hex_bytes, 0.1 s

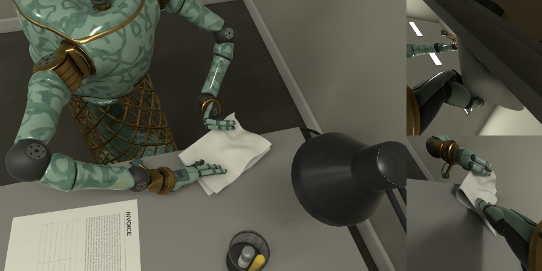R -21 783 351, 22 98 0, 89 -20 41, 24, tips 47 87 62, 21 120 82, 4 129 85. L 77 691 485, 73 -41 -54, 68 37 64, 0, tips 12 -30 106, 18 -41 105, 3 -41 107. Camera 1505, 0 84 55, 100 0 0

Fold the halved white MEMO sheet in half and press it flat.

800800800800800800E188008008008008008008008008008107AA7EB9167D2932FFF800800800800800800800800800
